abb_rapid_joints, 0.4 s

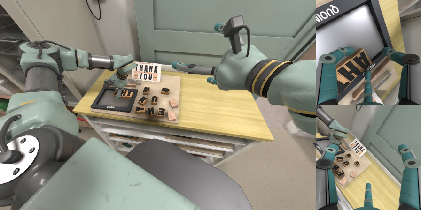R joints 115 28 -89 142 57 -70 -160, 413 81 379, 60 74 -29, 78 -63 0, 142, tips 0 -82 147, 71 41 147, -71 41 147. L joints 98 67 -117 104 -151 117 113, 413 528 55, -12 51 -85, -36 78 51, 78, tips 0 46 147, 40 -24 147, -40 -25 146. Torso joints 315. Base. Camera 91 40 545, 55 32 -77, 50 -87 0
T_ROB_R: MoveAbsJ [115.2,28.1,-89.1,141.9,57.5,-70.3,-159.5], vmax, fine, tool0;
T_ROB_R: g_MoveTo 142.1;
T_ROB_R: Set_thumb [0.0,-81.8,146.7];
T_ROB_R: Set_index [70.7,40.8,146.7];
T_ROB_R: Set_middle [-70.7,40.8,146.7];
T_ROB_L: MoveAbsJ [98.3,66.6,-116.7,104.2,-150.7,117.5,113.1], vmax, fine, tool0;
T_ROB_L: g_MoveTo 77.6;
T_ROB_L: Set_thumb [0.0,46.3,146.8];
T_ROB_L: Set_index [40.3,-23.5,146.7];
T_ROB_L: Set_middle [-40.4,-25.0,146.4];
Set_torso [315.3];
Set_base [0.0,0.0,0.0];

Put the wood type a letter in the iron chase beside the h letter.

T_ROB_R: MoveAbsJ [115.2,28.1,-89.1,142.0,57.5,-70.4,-159.5], vmax, fine, tool0;
T_ROB_L: MoveAbsJ [100.8,67.0,-117.2,105.0,-150.9,119.8,111.2], vmax, fine, tool0;
T_ROB_L: g_MoveTo 78.5;
T_ROB_L: Set_thumb [0.0,46.5,146.8];
T_ROB_L: Set_index [39.8,-24.0,146.8];
T_ROB_L: Set_middle [-41.2,-23.9,146.3];
Set_base [0.0,-0.1,0.0];
